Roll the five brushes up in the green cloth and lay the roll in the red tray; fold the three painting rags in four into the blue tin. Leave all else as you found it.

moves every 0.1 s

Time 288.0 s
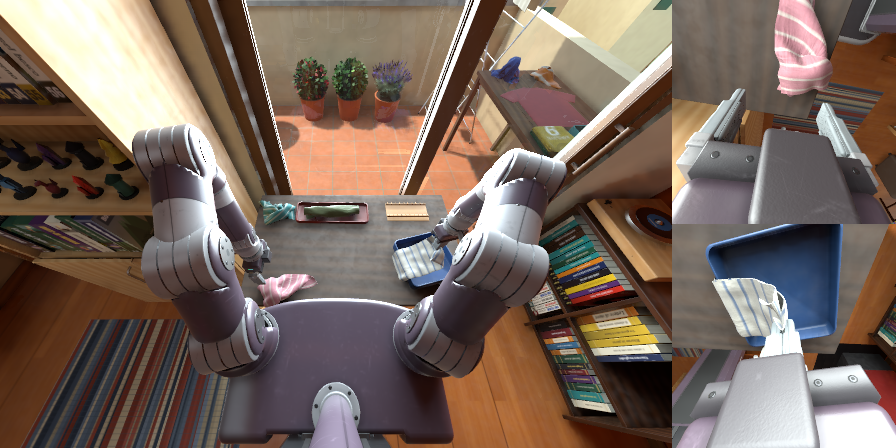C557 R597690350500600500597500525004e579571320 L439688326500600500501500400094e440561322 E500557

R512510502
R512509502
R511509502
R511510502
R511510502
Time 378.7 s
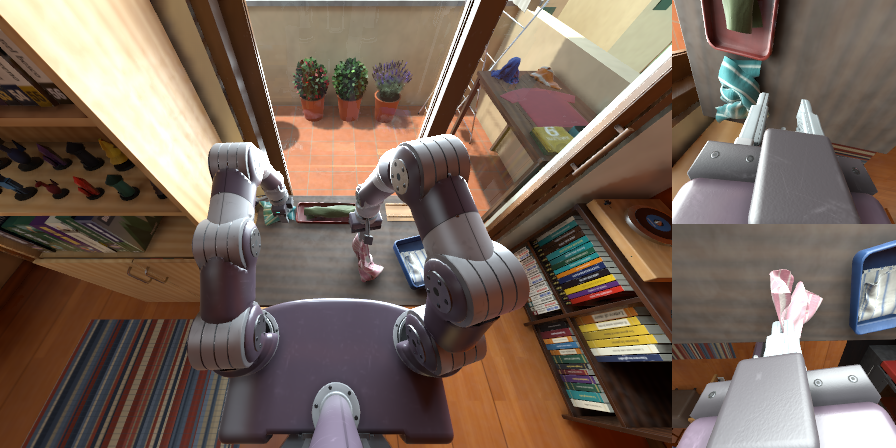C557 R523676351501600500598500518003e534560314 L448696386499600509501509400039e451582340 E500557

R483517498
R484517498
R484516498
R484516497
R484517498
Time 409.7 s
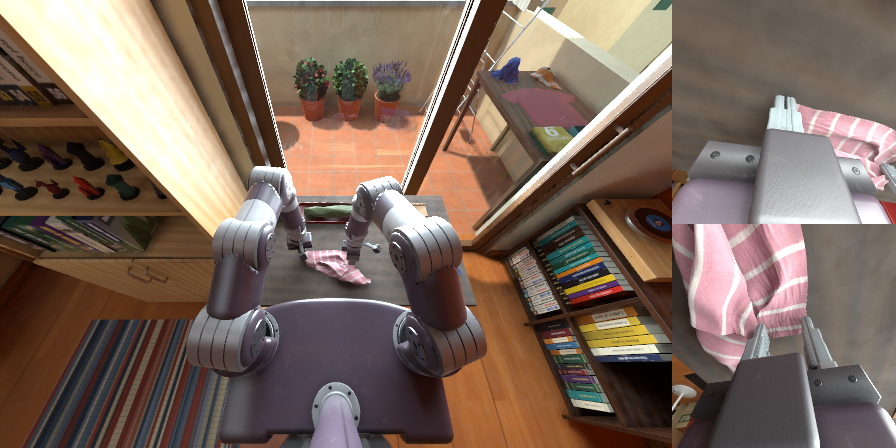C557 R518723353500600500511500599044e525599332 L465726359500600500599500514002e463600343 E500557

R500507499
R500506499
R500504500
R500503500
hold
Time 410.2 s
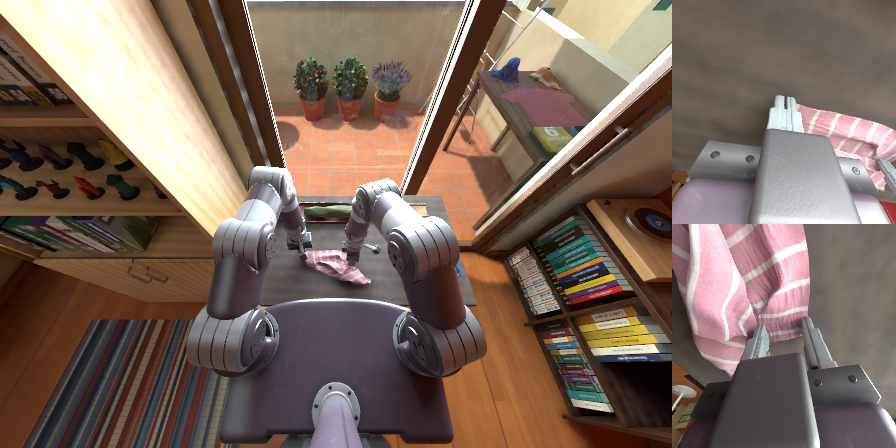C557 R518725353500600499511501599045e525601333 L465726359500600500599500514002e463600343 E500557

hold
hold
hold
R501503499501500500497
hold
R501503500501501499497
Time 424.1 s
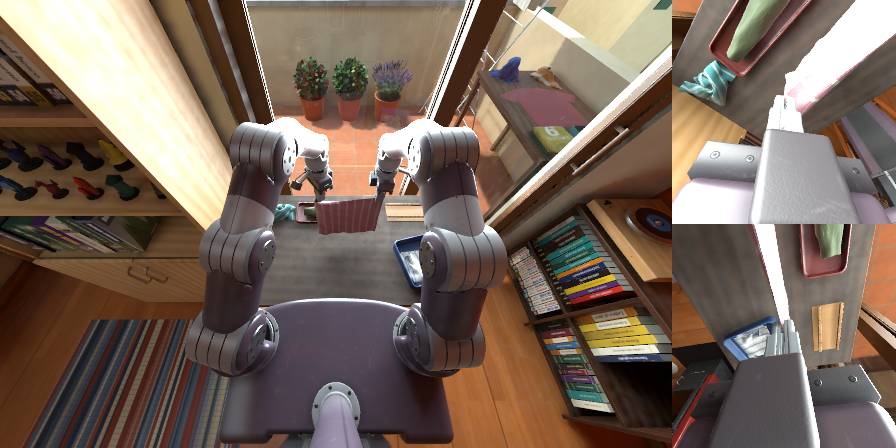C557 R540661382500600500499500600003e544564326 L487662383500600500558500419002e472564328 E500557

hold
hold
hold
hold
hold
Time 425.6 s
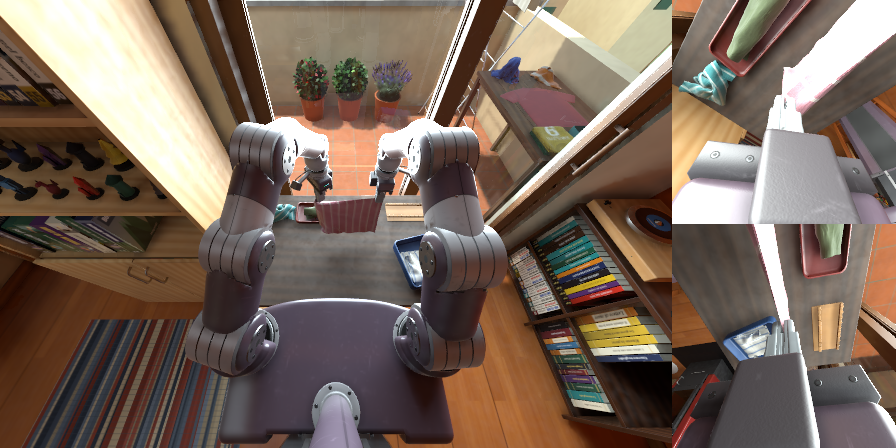C557 R540661382500600500499500600003e544564326 L486662383500600500558500419002e471564328 E500557

hold
hold
hold
hold
hold
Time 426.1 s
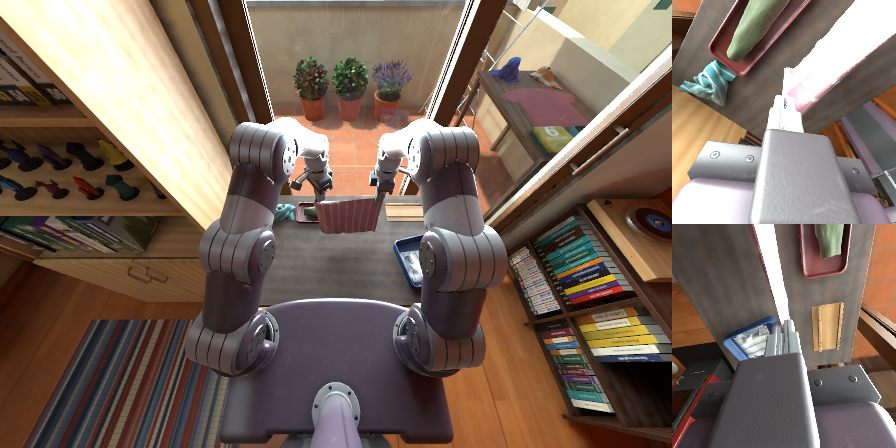C557 R540661382500600500499500600003e544564326 L486662383500600500558500419002e471564328 E500557

hold
hold
hold
hold
hold
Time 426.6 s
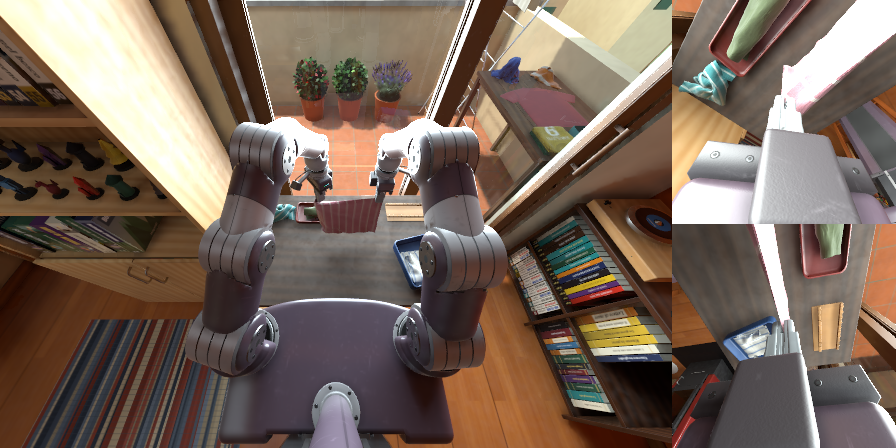C557 R540661382500600500499500600003e544564326 L486662383500600500558500419002e471564328 E500557

hold
hold
hold
hold
hold
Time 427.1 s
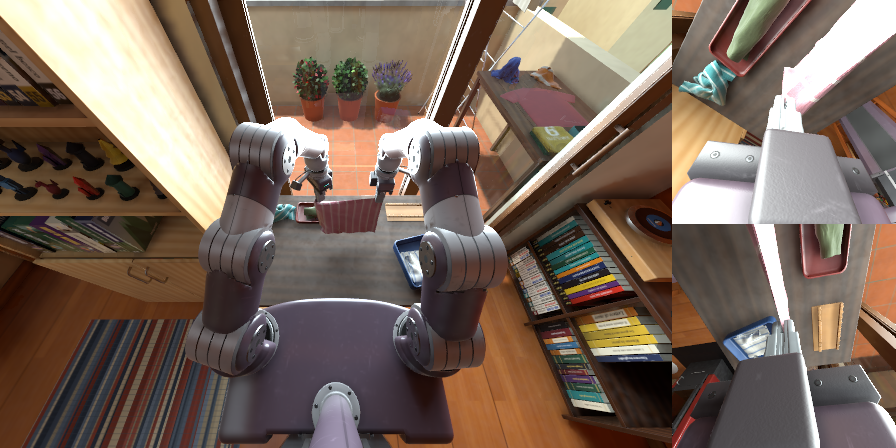C557 R540661382500600500499500600003e544564326 L486662383500600500558500419002e471564328 E500557

hold
hold
hold
R502505502 L500502502
R502511506 L501505506
R502515506 L502507506
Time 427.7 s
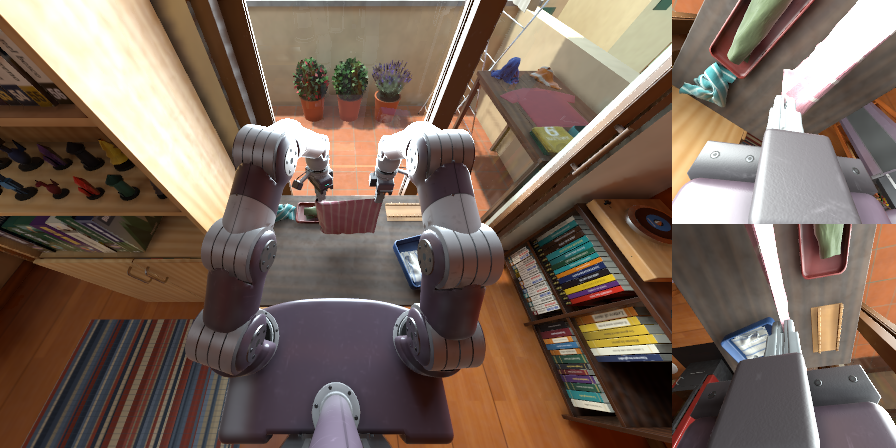C557 R540664384500600499499501600003e544566328 L487664385500600500558500418002e472566329 E500557

R502515504 L501508504
R502514497 L501510497
R501514491 L500512491
R501515485 L500513486
R500514483 L499514483
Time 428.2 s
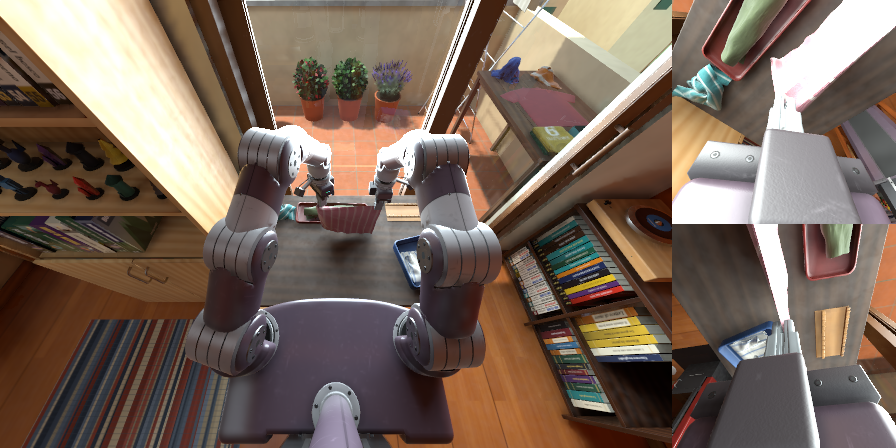C557 R541672381500600500499500600003e544570329 L488670382500600500558500418002e473568330 E500557

R500514481 L499515480
R500515479 L499515479
R501515477 L499515478
R501515476 L499515477
R500515476 L499515476
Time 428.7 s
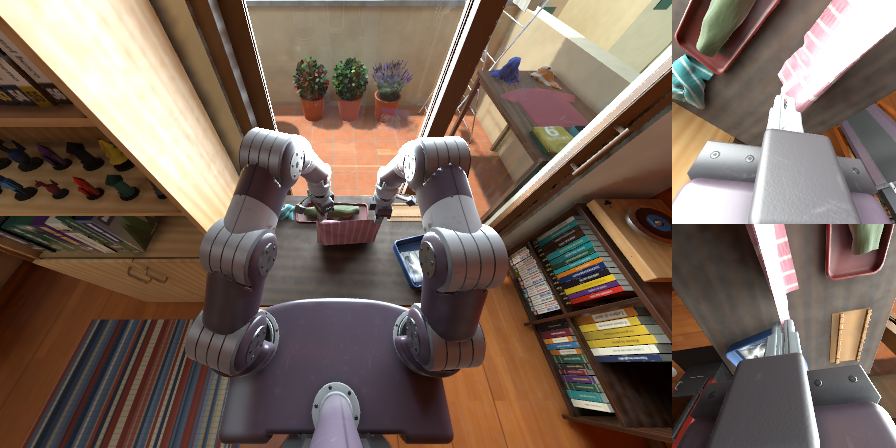C557 R541681371500600500499500600003e544569327 L488678371500600500558500418002e474567328 E500557

R500515476 L499515476
R500515476 L499515476
R500514476 L499515476
R501515476 L499515477
R501515477e499507496 L499516477e504503500
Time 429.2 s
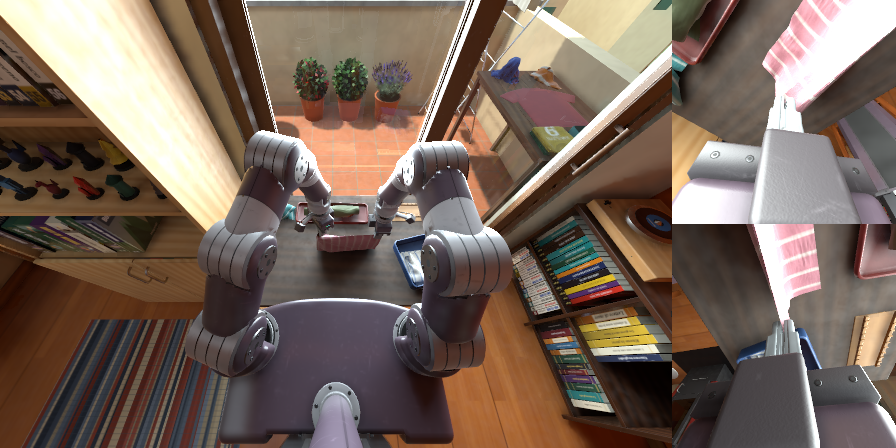C557 R541689359500600500499500600003e544570326 L488687360500600500558500418002e476568327 E500557

R500515477 L499516477
R500515478 L499516477
R500516478 L499516477
R500516477 L499516478
R501515477 L499515477
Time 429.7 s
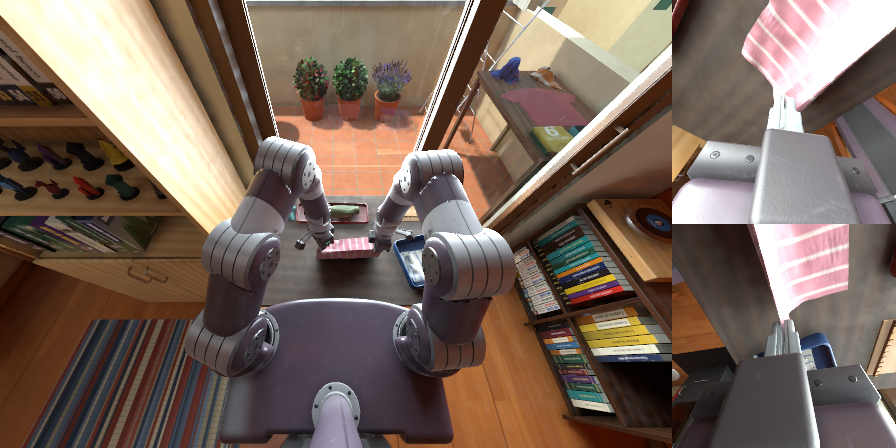C557 R541698348500600500499500600003e543574325 L488695349500600500558500418002e479571328 E500557

R501513477 L499514477
R500512477 L499513477
R500510478 L499511478
R500508479 L499509479
R500507482 L499507482
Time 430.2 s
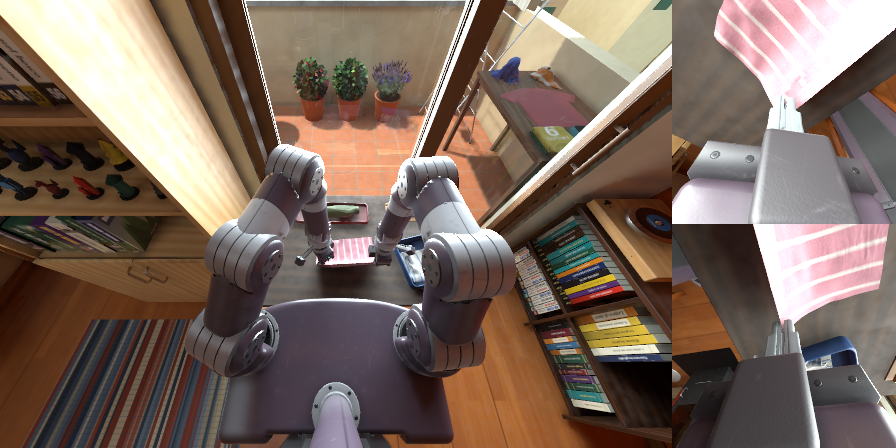C557 R541703338500600500499500600003e542578325 L488701338500600500558500418002e483575327 E500557

R500505486e499505494 L499504487e502503500
R500502492e500502494 L499502492
R500500496e500501496 Le500501499
hold
hold
hold
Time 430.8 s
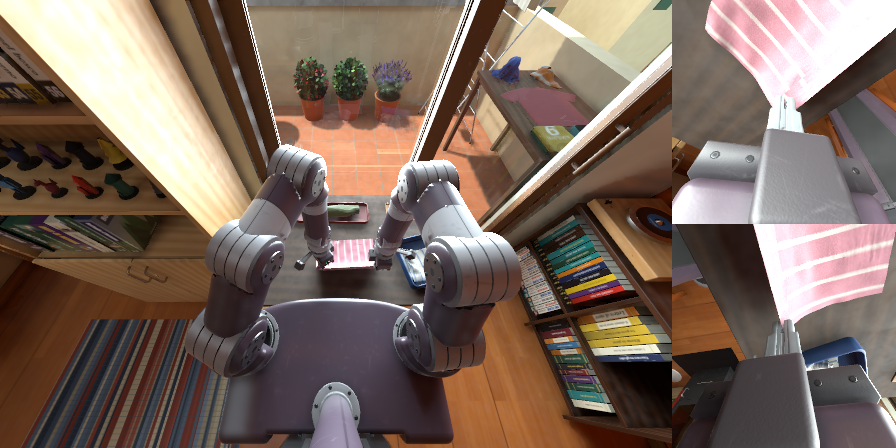C557 R541704335500600500499500600003e542578323 L488701336500600500558500418002e484575327 E500557

hold
R500500505 L499498505500496500500
R499500511 L498497511500493500500
R498500514 L497497514500492500500
R498501514 L497497515500492500500
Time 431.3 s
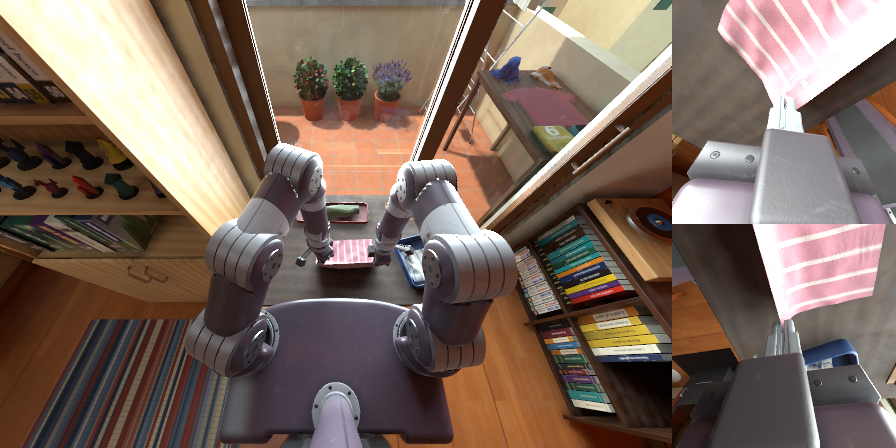C557 R540704340500600499499501600003e542579324 L487701340500600500565500424002e482575328 E500557

R498501514 L497497515500492500500
R498501514 L497498514500491500500
R497502513 L497500515500491500500
R497503515501499500500 L497502516500491501500
R497504515501498500500 L496503517500491501500
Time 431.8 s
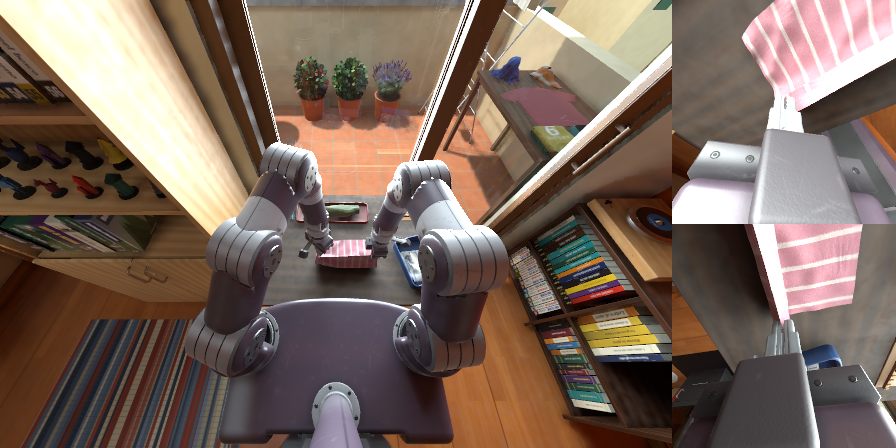C557 R539706348500600500498500600003e542582327 L486701349499600499576500435002e480576330 E500557

R497504515 L497503518501491500500
R497504515500498500500 L497503517501490500500
R497505514 L497505516500490500500
R497506513501498500500 L497507515501490500500
R497507513 L497509514501490500500
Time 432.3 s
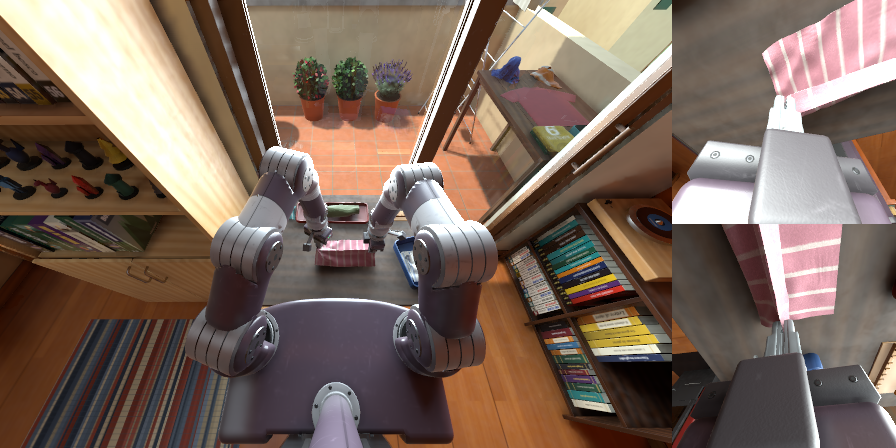C557 R537709356500600500495500600003e541586330 L484704358499600500587500450002e477581334 E500557

R497509511500498500500 L497509514501490500500
R497509511 L498510514500490500500
R497509511501499500500 L498511513500490500500
R497508510501499500500 L498511512501490499500
R498508509 L498511510501491499500
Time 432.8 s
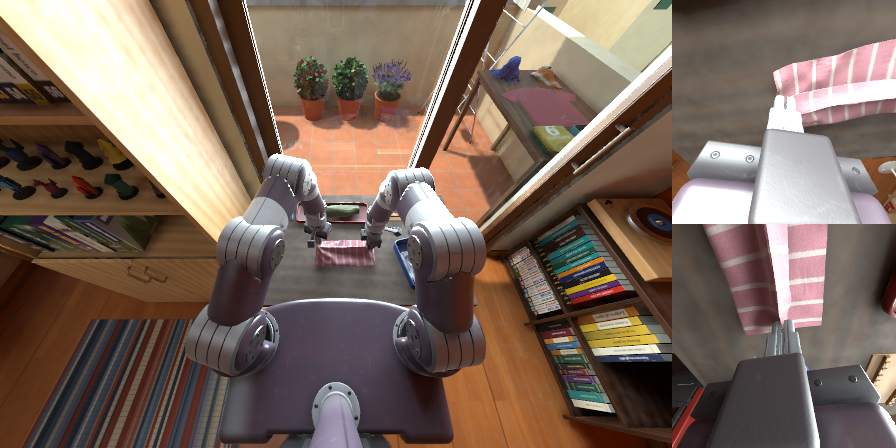C557 R536714362500600500493500600003e540592333 L483710365500600500594500467002e476588337 E500557

R498508507 L498511509500491500500
R498508506 L498512508500492500500
R498507505 L498512507501492500500
R499507504 L498511506501493500500
R499507503 L498510505500493500500
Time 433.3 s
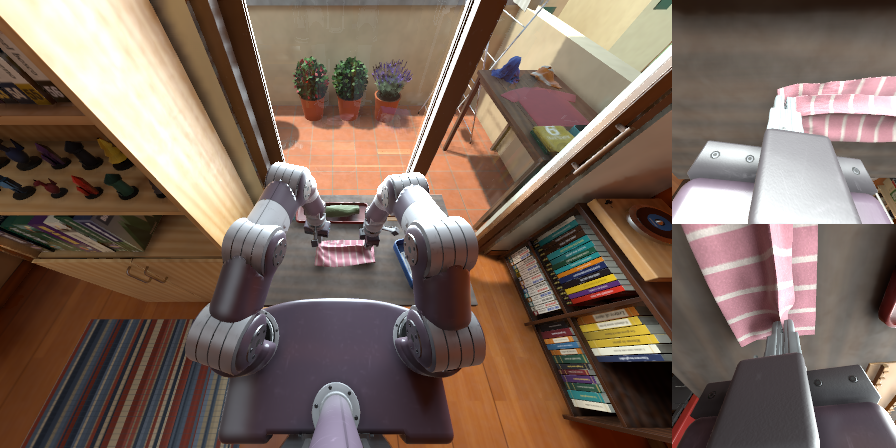C557 R535718365500600500493500600003e539598335 L482717369500600500598500480002e475596340 E500557

R500506501 L499509503500495500500
R500505497 L500508501501496500500
R500503496 L500507499
R500503494 L500506498500498500500
R500503494 L499506498
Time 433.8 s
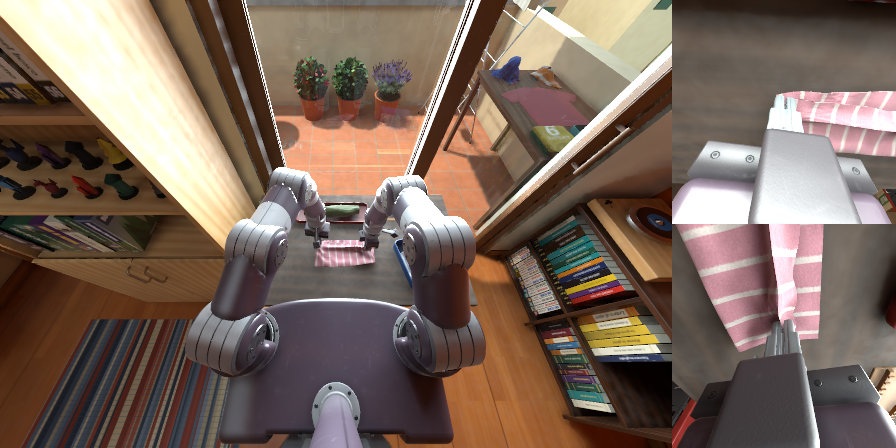C557 R535721364500600500493500600003e539600335 L482721370499600499599500486002e475600341 E500557

R500503494 L499506498500499500500
R500502497 L500504499
R500500498
hold
hold
R500501499
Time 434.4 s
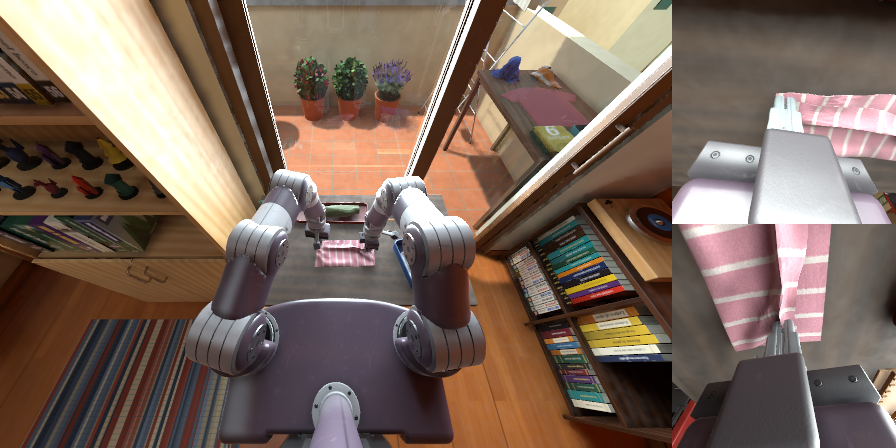C557 R535722363500600500493500600003e539601335 L482723369499600500599500487002e475602341 E500557

R500502498 L499501499
R500503498 L500502499
R500502498 L500502499
R500501499
hold
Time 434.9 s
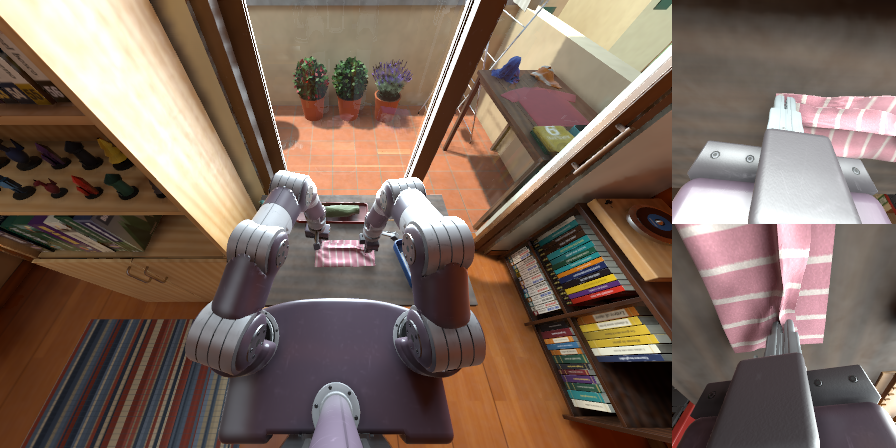C557 R535724362500600500493500600003e539602335 L482724369499600500599500487002e475603341 E500557

hold
R499499502500500500513 L497499499500499500511
R499500505 L495499500
L496499500
hold
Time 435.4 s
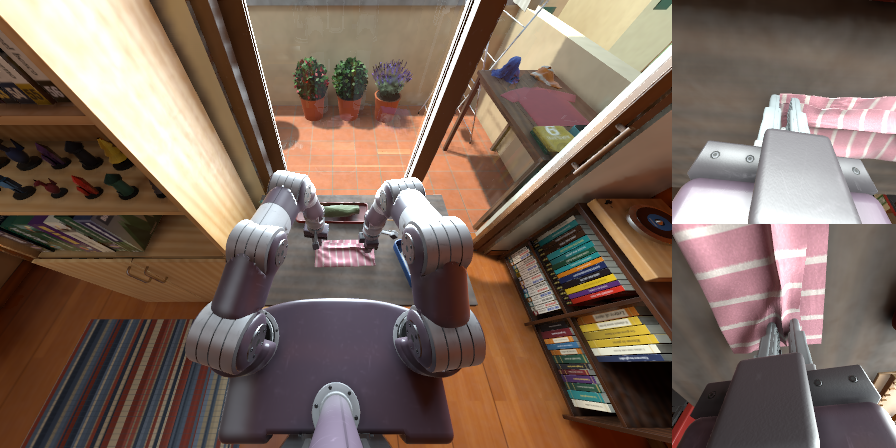C557 R535724364500600500493500600016e539603335 L481724370500600500599500487013e474603341 E500557

R500499499
hold
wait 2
R500500502500500500513 L498499499500500500507
R500500505 L496499499
R500499504
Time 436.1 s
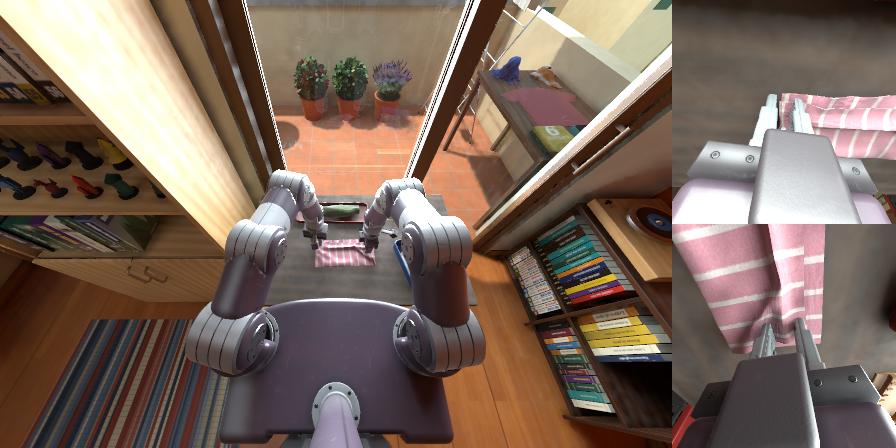C557 R535724365500600500493500600029e539603336 L480724370500600499599500487020e473603341 E500557

hold
hold
hold
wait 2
R499500502500500500511 L498499500500500500506
R499500505 L497499500
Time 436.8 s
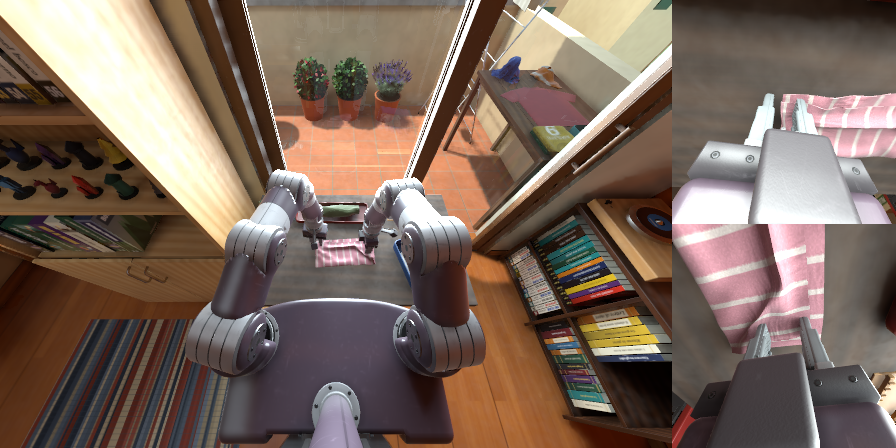C557 R535723366500600500493500600040e539603336 L479724370499600499599500487026e473603341 E500557

hold
hold
hold
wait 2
R500493498500501500500 L499492499500501500500
R501487498500503500500 L498485499
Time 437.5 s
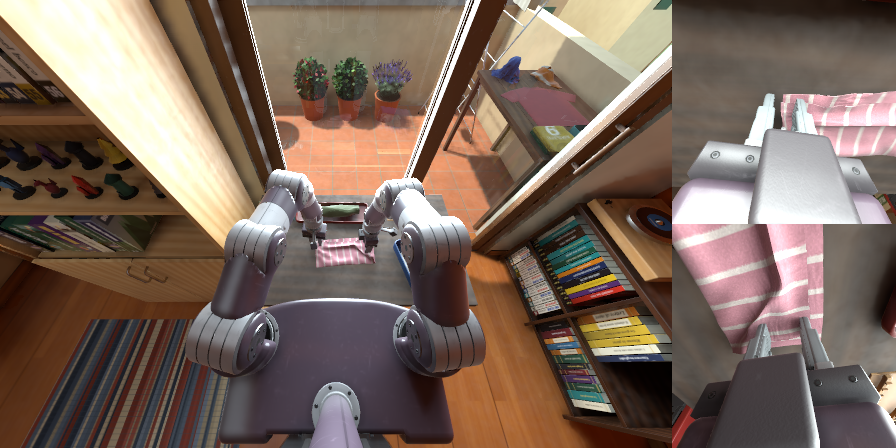C557 R535723367500600500493500600040e539603336 L479723370499600499599500487026e473602341 E500557

R501485498500507500500 L496480500501503500500
R501487497500512500500 L495478501500504500500
R500489497500515499500 L494476503500505500500
R500490498500517499500 L493476503500505500500
R500490498500517500500 L492477504500505500500
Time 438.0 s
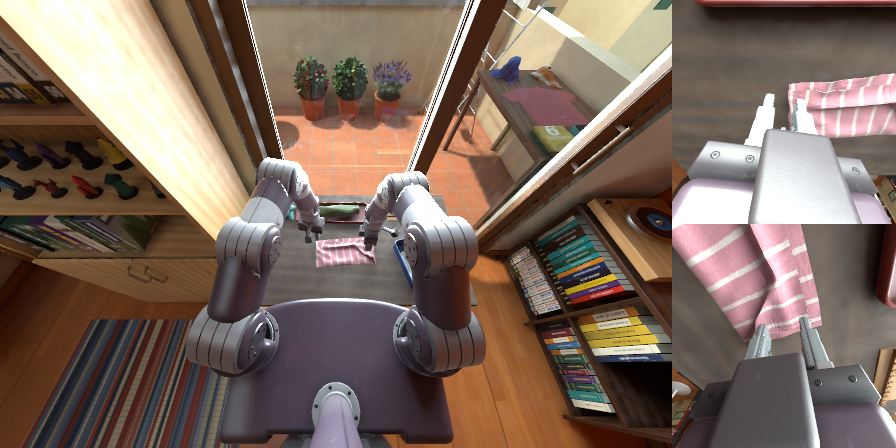C557 R535717366500600500515500599040e539597335 L476712371500600500598500480026e470592340 E500557

R501490498500517500500 L491479504500506500500
R501491498500517500500 L486483505500506500500
R501493498500518500500 L481488506501506500500
R500495498500518500500 L478491506501506501500
R500496498500518500500 L477492507501507501500
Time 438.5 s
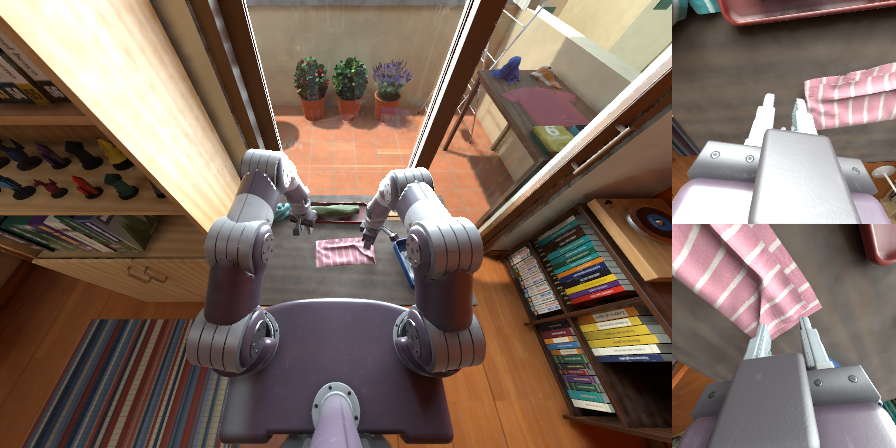C557 R536713365500600500546500589040e540593334 L468704374500600501595500469026e464586339 E500557

R500497498500518500500 L477492507501507501500
R501498498500519500500 L477492507502507501500
R501499498500519500500 L476493507502506501500
R501499498500519500500 L476493507502506500500
R501499498500519500500 L476492507501506500500
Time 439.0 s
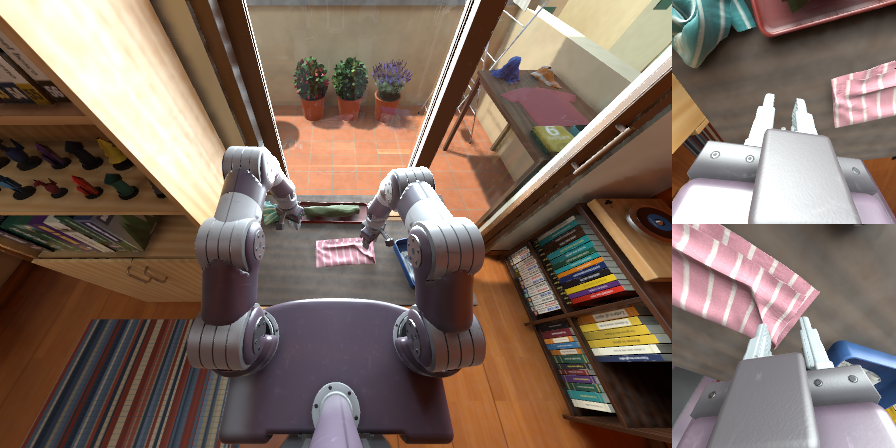C557 R536712365500600500573500568040e540592334 L456700378500600504591502458026e456583339 E500557

R501499498500519500500 L476492506501507501500
R501499497500519500500 L477493506501507501500
R501499497500519500500 L477493506502507501500
R501499498500519500500 L477492507502506501500
R501499499500518500500 L477492507502506501500
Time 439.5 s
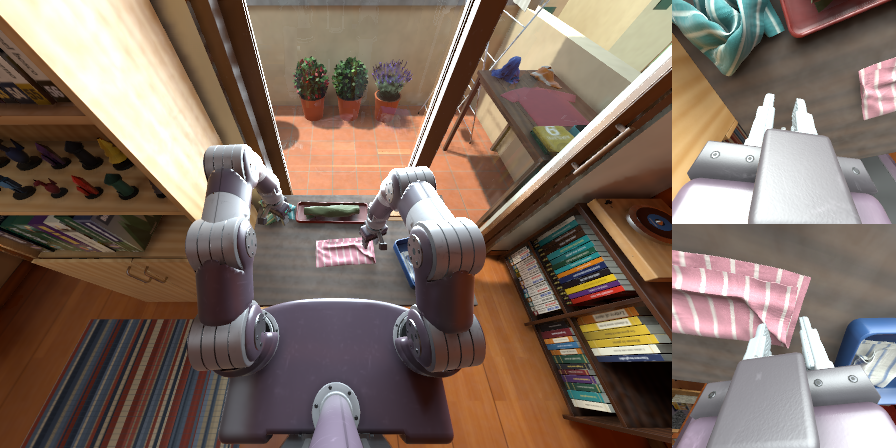C557 R537712364500600500592500539040e541592333 L444697382499600506585504447026e448582338 E500557

R501499498500518500500 L477493507501506501500
R501499498500519500500 L477493507501506500500
R501499498500518500500 L478493506501506500500
R501499498500515500500 L481493505501506501500
R501499498500510500500 L488495503501504501500
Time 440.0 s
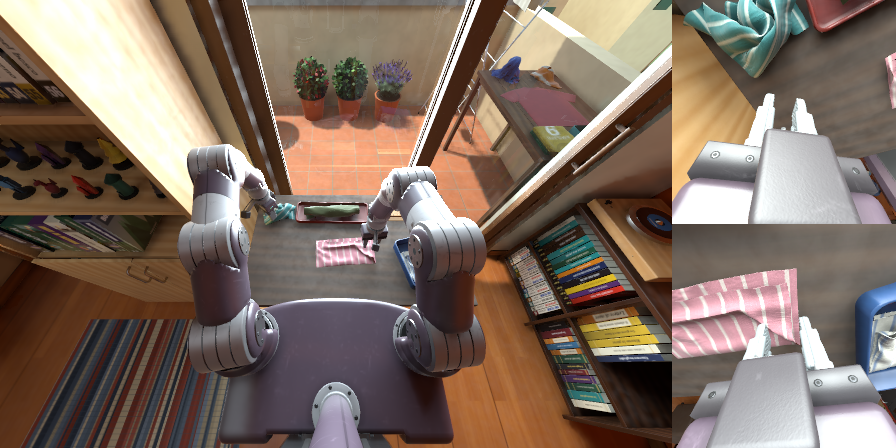C557 R537712364500600500600500508040e541592333 L433694386500600508578505438026e441582338 E500557

R501499499500506500500 L493496502
hold
hold
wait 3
L501499499
hold
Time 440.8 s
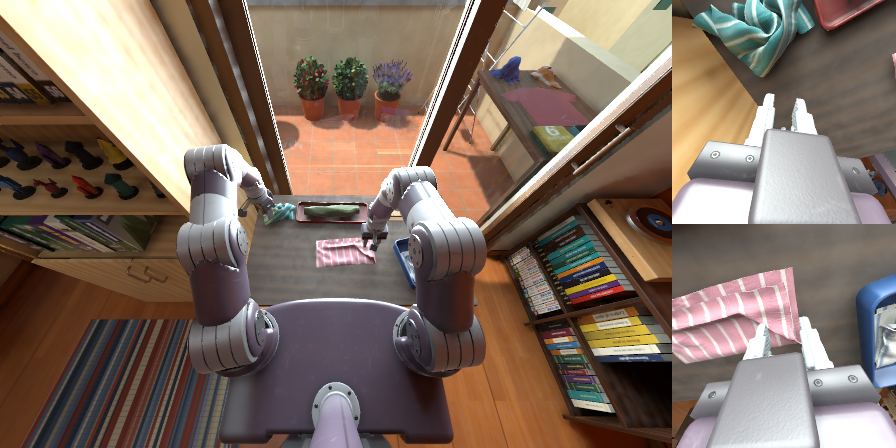C557 R537712364500600500600500503040e541592333 L431693387500600508577506437026e440582338 E500557

L501499499
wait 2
R498504500500500500506
R497509501500500501500
R496512502
R496511502
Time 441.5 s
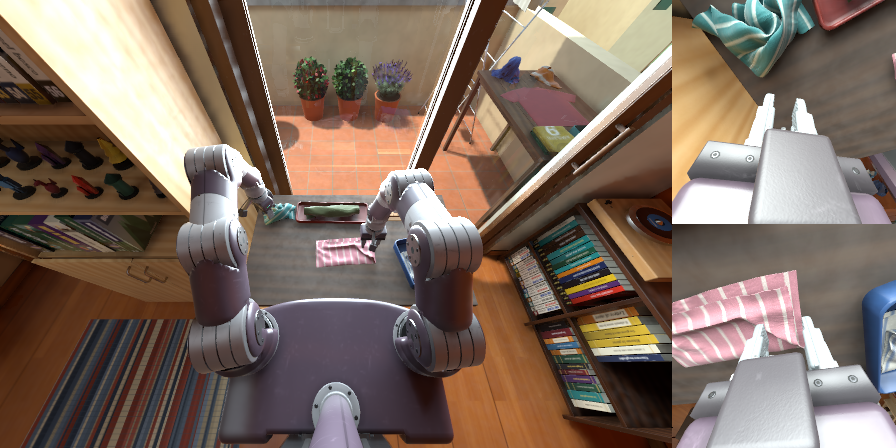C557 R536715364499600499600501503046e541595334 L431693387500600508577506437026e440582338 E500557

R496510502501500501500
R497510501
R498509501500500501500
R499508500
R500507500
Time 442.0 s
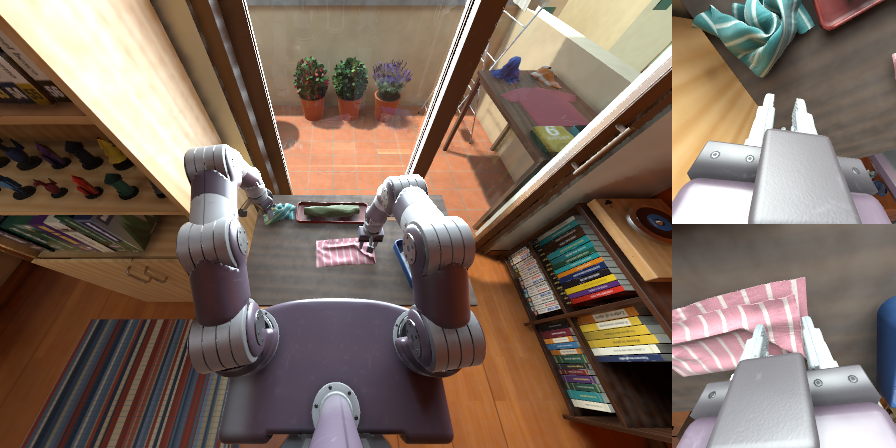C557 R535721365498600499600502502046e540601336 L431693387500600508577506437026e440582338 E500557

R500506500
hold
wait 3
R501499499
hold
R501499499
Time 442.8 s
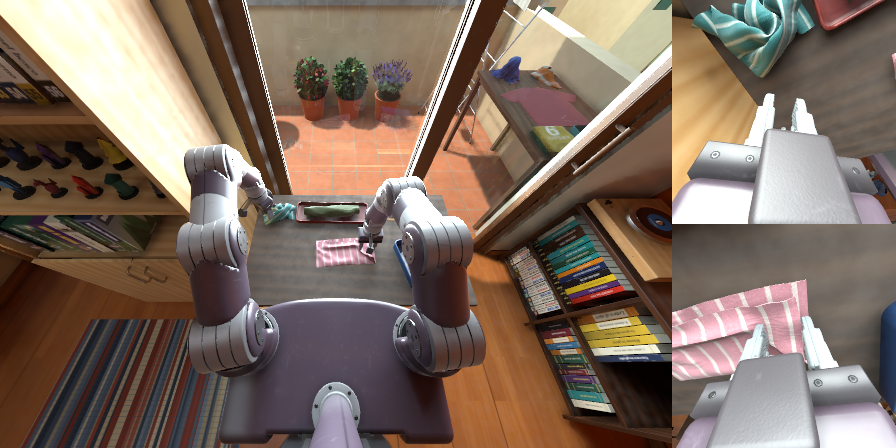C557 R535722365498600500600502503046e540602336 L431693387500600508577506437026e440582337 E500557

R501499499
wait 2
R500502500
R500504500
R500504500
R500503500
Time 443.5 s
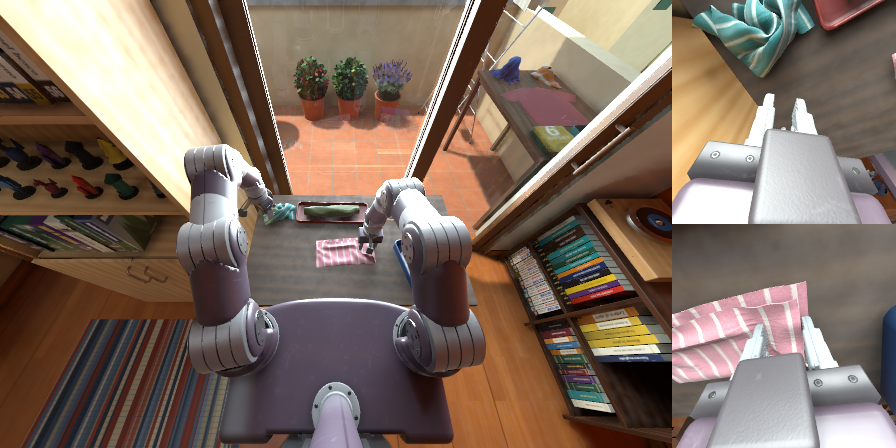C557 R535724366498600500600502502046e540603336 L431693387500600508577506437026e440582338 E500557

hold
hold
hold
R499502499500500501497
R498502499
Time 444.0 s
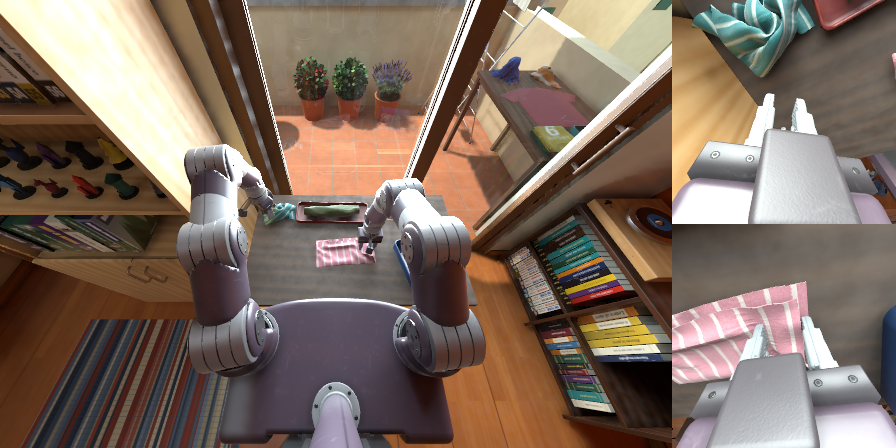C557 R535724366498600500600502502043e540604337 L431693387500600508577506437026e440582338 E500557

R498502498500499501497
R497502498
R497502498500500500497
R497502498
R498502498500500501497
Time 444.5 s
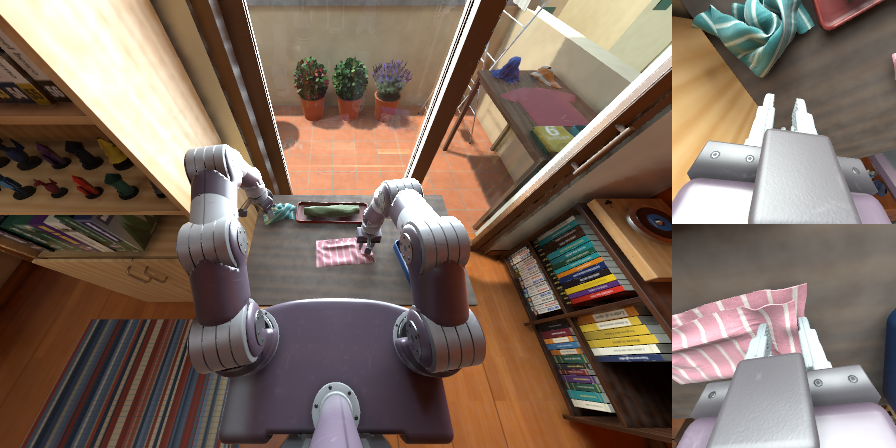C557 R533724366499600500600501503037e539604336 L431693387500600508577506437026e440582338 E500557

R498502498
R498502498500500501497
R497502498
R497502498499500500497
hold
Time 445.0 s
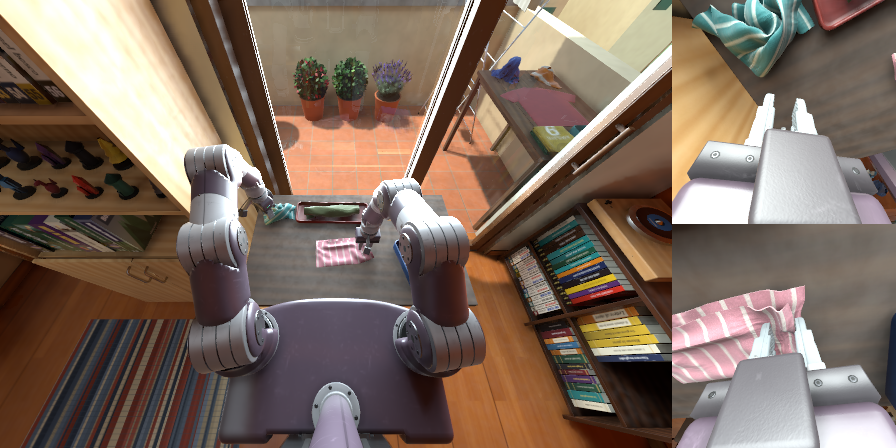C557 R532724366498600500600502503029e538604336 L431693387500600508577506437026e440582338 E500557

R498502498500500501497
R497502498
R498502498500500501497
hold
R500502498499501500497
